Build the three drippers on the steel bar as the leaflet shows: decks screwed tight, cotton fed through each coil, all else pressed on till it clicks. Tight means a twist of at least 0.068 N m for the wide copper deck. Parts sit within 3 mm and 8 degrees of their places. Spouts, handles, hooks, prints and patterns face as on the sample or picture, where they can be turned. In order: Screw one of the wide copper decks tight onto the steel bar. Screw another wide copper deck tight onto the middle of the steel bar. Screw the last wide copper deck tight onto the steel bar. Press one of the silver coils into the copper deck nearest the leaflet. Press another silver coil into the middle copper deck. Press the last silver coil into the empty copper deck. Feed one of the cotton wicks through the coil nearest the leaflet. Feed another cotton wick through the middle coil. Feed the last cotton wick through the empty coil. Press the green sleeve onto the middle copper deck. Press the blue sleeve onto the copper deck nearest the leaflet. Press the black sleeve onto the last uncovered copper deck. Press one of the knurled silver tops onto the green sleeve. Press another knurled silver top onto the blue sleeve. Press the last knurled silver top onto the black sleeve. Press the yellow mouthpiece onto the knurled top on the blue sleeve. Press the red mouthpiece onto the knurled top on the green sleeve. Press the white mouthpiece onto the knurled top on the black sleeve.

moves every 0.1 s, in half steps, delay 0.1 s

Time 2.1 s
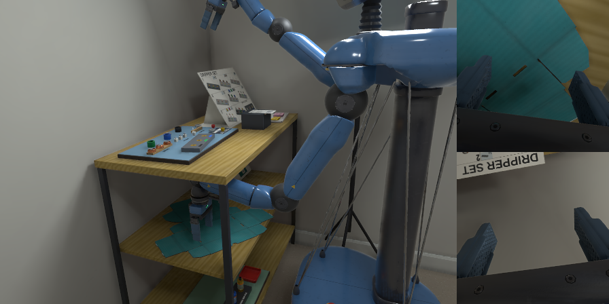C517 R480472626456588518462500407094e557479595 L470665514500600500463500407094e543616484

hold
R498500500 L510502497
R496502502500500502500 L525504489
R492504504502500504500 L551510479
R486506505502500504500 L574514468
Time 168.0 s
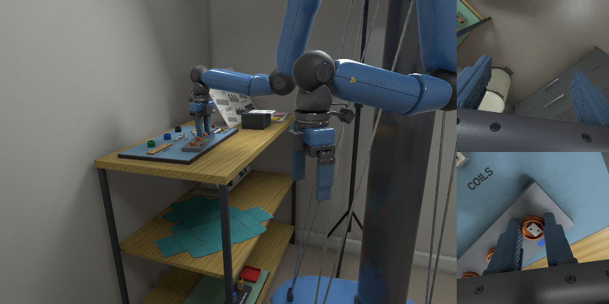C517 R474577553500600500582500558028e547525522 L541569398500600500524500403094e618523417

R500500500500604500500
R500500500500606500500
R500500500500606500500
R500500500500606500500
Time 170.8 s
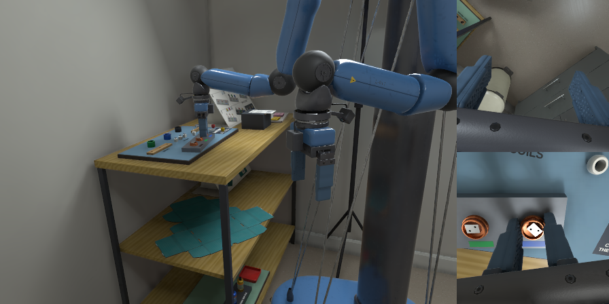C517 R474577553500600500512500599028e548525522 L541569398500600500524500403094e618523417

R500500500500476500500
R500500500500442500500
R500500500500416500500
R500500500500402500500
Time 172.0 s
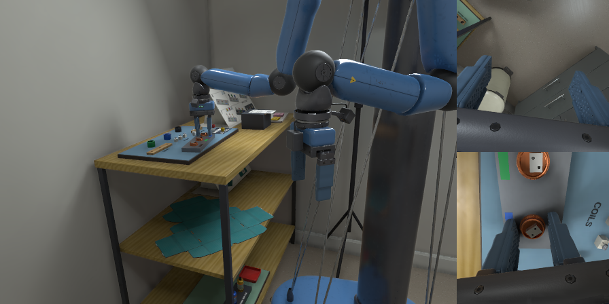C517 R474577553500600500402500481036e547525522 L541569398500600500524500403094e618523417

R500500500500394500500
R500500500500394500500
R500500500500394500500
R500498500500394500500
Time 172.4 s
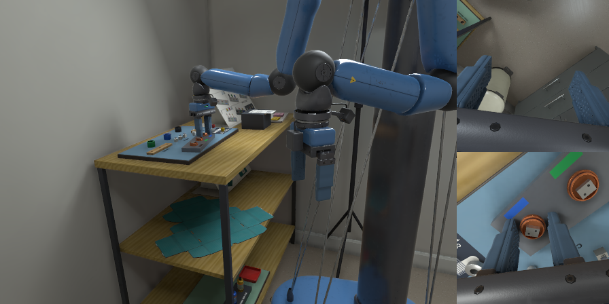C517 R474577553500600500438500422036e547525522 L541569398500600500524500403094e618523417

R500498500500394500500
R500500500500394500500
R502500500500394500500
R500500500502394500500
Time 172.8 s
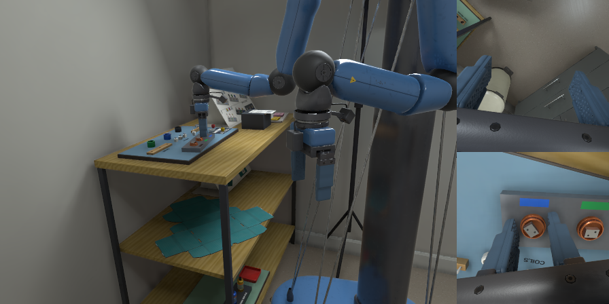C517 R474577553500600500523500403036e547525522 L541569398500600500524500403094e618523417

R500500500502394500500
R500500500500394500500
R500498500500394500500
R500498500500394500500
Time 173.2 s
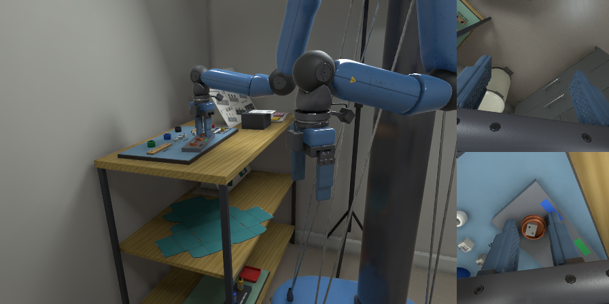C517 R474577553500600500586500450036e547525522 L541569398500600500524500403094e618523417

R502500500500394500500
R500500500500394500500
R500500500500394500500
R500498500500396500489
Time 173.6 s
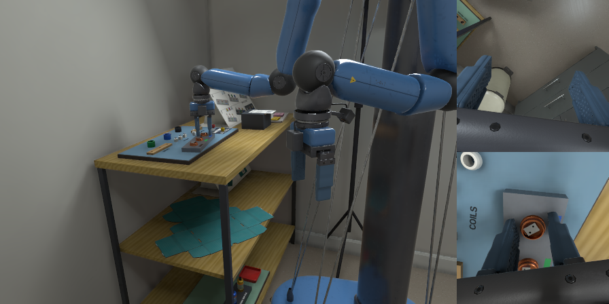C517 R474577553500600500596500528036e547525522 L541569398500600500524500403094e618523417

R500500500500408500500
R500500500500428500500
R500500500500460500500
R500498500500486500500
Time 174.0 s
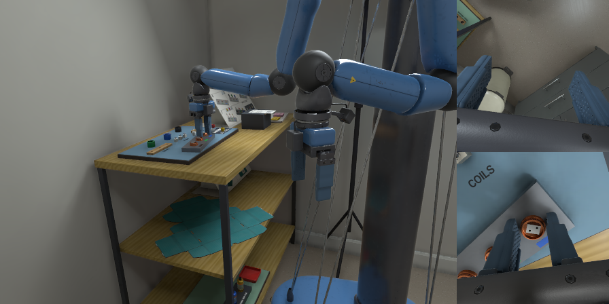C517 R474577553500600500562500578029e547525522 L541569398500600500524500403094e618523417

hold
R500498500500500500495
hold
hold
R500498500500530500500
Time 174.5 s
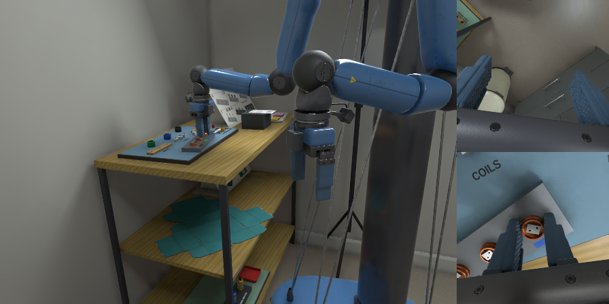C517 R474577553500600500560500580028e547525522 L541569398500600500524500403094e618523417

R500498500500562500500
R500498500500584500500
R500498500500598500500
R500498500500606500500
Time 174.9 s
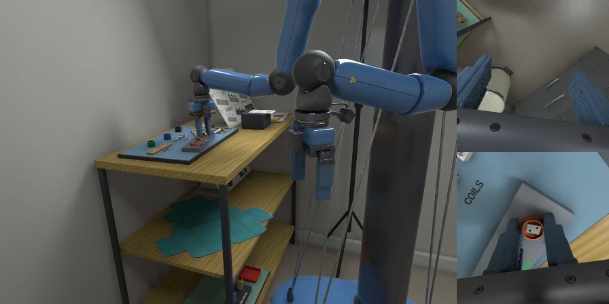C517 R474577553500600500591500542028e547525522 L541569398500600500524500403094e618523417

R500498500500606500500
R500498500500606500500
R500498500500606500500
R500498500500606500500
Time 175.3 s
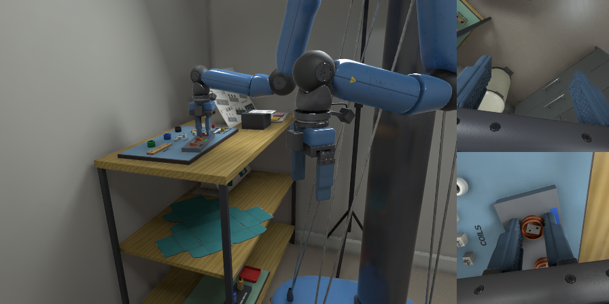C517 R474577553500600500593500462028e547525522 L541569398500600500524500403094e618523417

R500498500500606500500
R500498500500606500500
R498498500500606500500
R498498500500606500500
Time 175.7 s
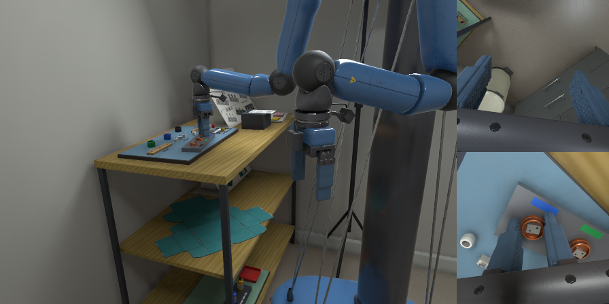C517 R474577553500600500537500407028e548525522 L541569398500600500524500403094e618523417

R498498500500606500500
R498498500500606500500
R498498500500606500500
R498498502500606502500
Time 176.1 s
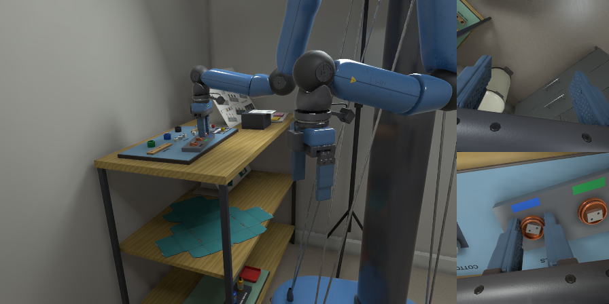C517 R474577553500600500449500414028e547525522 L541569398500600500524500403094e618523417

R500498502500606502500
R500498502500608500500
R500498502500606500500
R500498502500606500500
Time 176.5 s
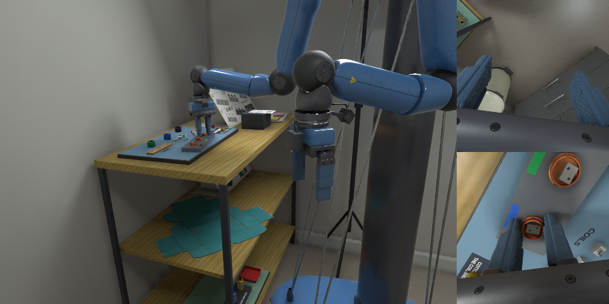C517 R474577553500600500403500477028e547525522 L541569398500600500524500403094e618523417

R500498502500606500500
R500498502502606500500
R500498502502606500500
R500498502500606500500
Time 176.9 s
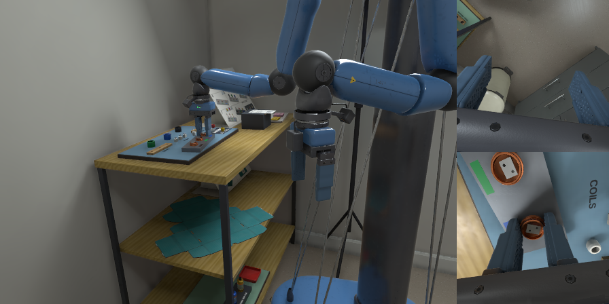C517 R474577553500600500416500555028e547525522 L541569398500600500524500403094e618523417

R500498502500606500500
R500498502500606500500
R500498502500604500500
R500498502500588500500
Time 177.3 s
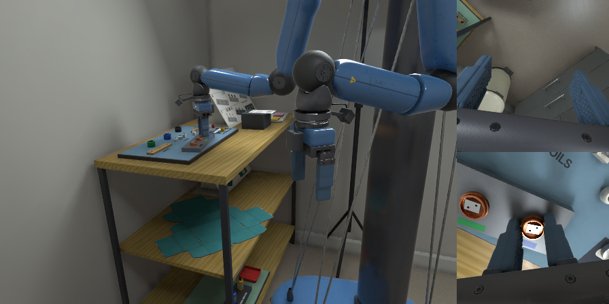C517 R474577553500600500481500598028e547525522 L541569398500600500524500403094e618523417

R500498500500568500510
R502498500500540500508
R502498500500512500500
R502498500500476500500
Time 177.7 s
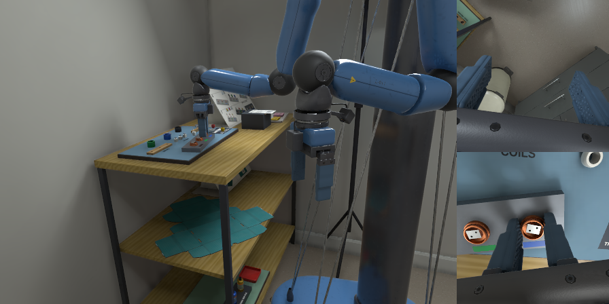C517 R474577553500600500514500599028e547525522 L541569398500600500524500403094e618523417

R500498500500444500500
R500500500500418500500
R500500500500400500500
R502500500500394500500
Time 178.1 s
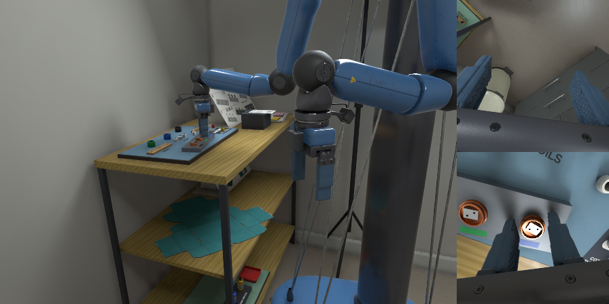C517 R474577553500600500457500590036e547525522 L541569398500600500524500403094e618523417

R500500500500394500500
R500500500500394500500
R500500500500394500500
R502500500500394500500
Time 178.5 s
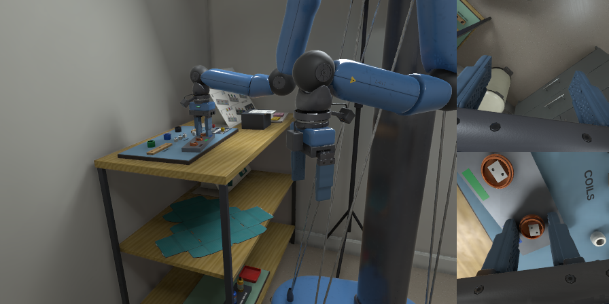C517 R474577553500600500409500541036e547525522 L541569398500600500524500403094e618523417

R500498500500394500500
R500498500500394500500
R500500500500394500500
R500500500500394500500
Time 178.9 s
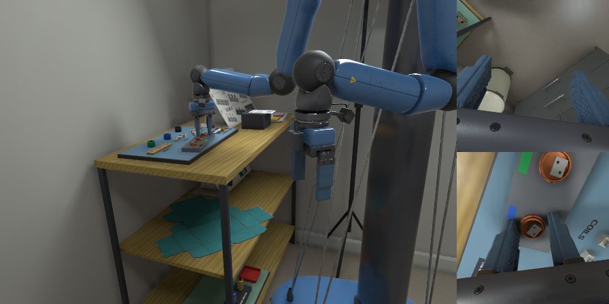C517 R474577553500600500412500453036e547525522 L541569398500600500524500403094e618523417

R500500500500394500500
R500498500500394500500
R500498500500394500500
R500500500500394500500
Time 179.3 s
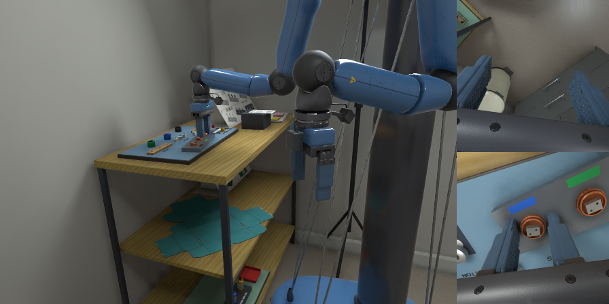C517 R474577553500600500473500404036e547525522 L541569398500600500524500403094e618523417

R500500500500394500500
R500500500502394500500
R500500500502394500500
R502500500500394500500
